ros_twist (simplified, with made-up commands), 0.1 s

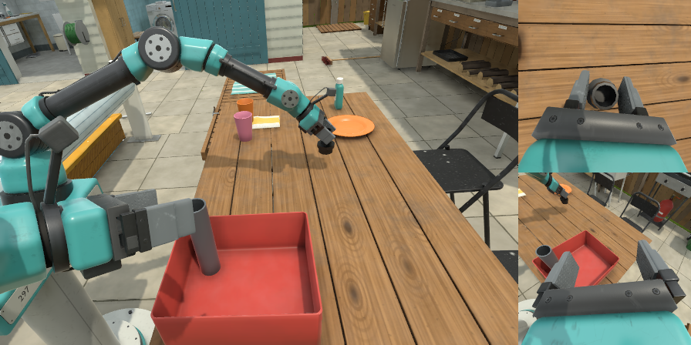R 598 -297 377, 74 61 -29, 67 -66 33, 94. L 914 328 135, 70 -16 -70, -22 -98 0, 46. Camera 737 -574 610, -6 83 -56, 100 1 -8

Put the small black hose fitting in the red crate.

right_twist: {linear: {x: 0.000, y: 0.000, z: 0.000}, angular: {x: 0.00, y: 0.00, z: 0.00}}
right_gripper: {position: 0.094}
left_twist: {linear: {x: -0.026, y: -0.058, z: 0.069}, angular: {x: 0.00, y: 0.00, z: -0.18}}
left_gripper: {position: 0.037}
